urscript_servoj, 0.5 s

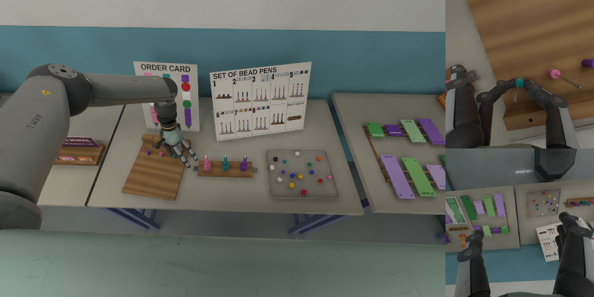R joints 3 141 -2 102 -77 50 16, 392 -502 536, 0 0 -100, 0 100 0, 126, tips 0 -75 145, 23 74 147, 0 74 147, -23 74 147. L joints 81 20 -124 62 -65 19 16, 528 224 32, -27 2 -96, 47 88 -11, 8, tips 0 14 144, 23 -93 137, 0 -12 146, -23 -97 134. Torso joints 851. Base. Head 2 59. Camera 123 1 762, 52 2 -86, 4 -100 0
servoj([0.0442, 2.4636, -0.0333, 1.7857, -1.3442, 0.8722, 0.2849]) # right
rq_move(0) # right
set_thumb([0.000, -0.075, 0.145]) # right
set_index([0.023, 0.074, 0.147]) # right
set_middle([0.000, 0.074, 0.147]) # right
set_ring([-0.023, 0.074, 0.147]) # right
servoj([1.4135, 0.3437, -2.1624, 1.0853, -1.1352, 0.3278, 0.2838]) # left
rq_move(239) # left
set_thumb([0.000, 0.014, 0.144]) # left
set_index([0.023, -0.093, 0.137]) # left
set_middle([0.000, -0.012, 0.146]) # left
set_ring([-0.023, -0.097, 0.134]) # left
set_torso([0.851])
set_base([0.000, 0.000, 0.0000])
set_head([0.0351, 1.0233])

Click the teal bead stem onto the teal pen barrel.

servoj([0.0462, 2.4635, -0.0335, 1.7872, -1.3448, 0.8720, 0.2852]) # right
servoj([1.4928, 0.4428, -2.0626, 1.2491, -1.2117, 0.2947, 0.4613]) # left
rq_move(255) # left
set_thumb([0.000, -0.009, 0.132]) # left
set_index([0.023, -0.090, 0.139]) # left
set_middle([0.000, 0.023, 0.124]) # left
set_ring([-0.023, -0.085, 0.142]) # left
set_base([0.000, 0.000, -0.0003])
